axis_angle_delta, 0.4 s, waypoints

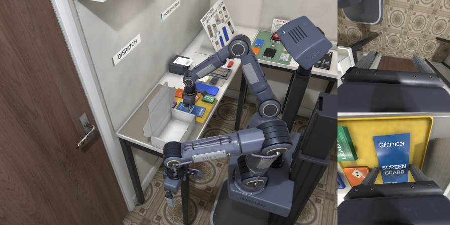R 478 -200 16, 0 0 -100, 1 100 0, 90. L 305 421 195, 0 0 -100, 0 100 0, 110. Base. Camera 60 906 1137, 33 -64 -70, -92 -39 -7

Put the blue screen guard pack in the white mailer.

right position: 0.0 0.1 0.0; rotation: -0.24 0.97 -0.03 0.1; gripper: 8.4
left position: 0.0 0.0 0.0; rotation: 0.45 -0.89 -0.01 0.1
base: 0.0 0.0 0.0
